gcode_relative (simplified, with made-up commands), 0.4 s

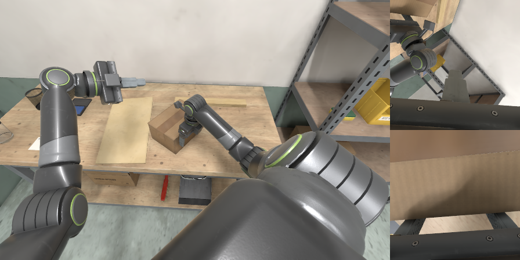R 519 -380 959, 17 3 -99, 18 -98 0, 90. L 589 -250 1269, -9 -94 -33, 61 -31 73, 0. Camera 116 -56 1585, 50 -44 -75, -66 -75 0

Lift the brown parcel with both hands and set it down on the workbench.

T1 G91 G1 X-1.4 Y0.2 Z0.7
T2 G91 G1 X-1.9 Y1.6 Z0.1 A0.0 B0.0 C0.0 S0.1
